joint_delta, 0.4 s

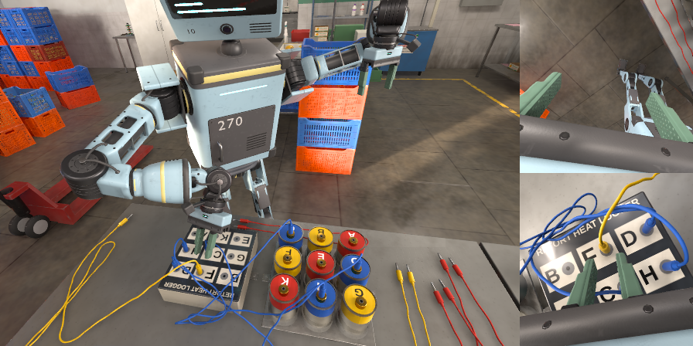R joints 89 48 -99 124 45 -102 131, 419 -285 125, 33 -44 -83, -80 -61 0, 26. L joints 141 74 -91 116 -64 115 -132, 328 376 439, 1 0 -100, 0 -100 0, 110. Torso joints 490. Base. Camera 904 -326 710, -74 35 -58, 45 89 -4

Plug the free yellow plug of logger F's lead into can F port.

R541654588594714570417500 L501500501501501501501500 B500500500
